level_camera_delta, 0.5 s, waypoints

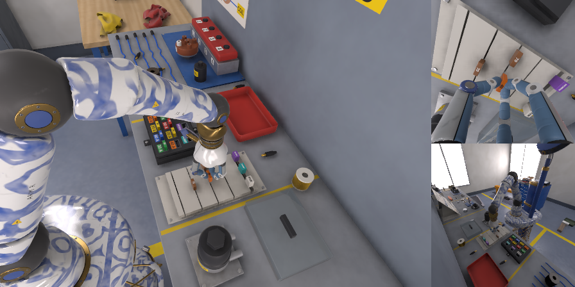R 13 619 391, 1 100 -1, 93 0 37, 2, tips 0 -11 145, 5 7 143, -4 7 144. Camera 677, 4 77 63, 100 -5 0

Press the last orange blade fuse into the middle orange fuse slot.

R455455554501500499553t500540465i461474447m539473444
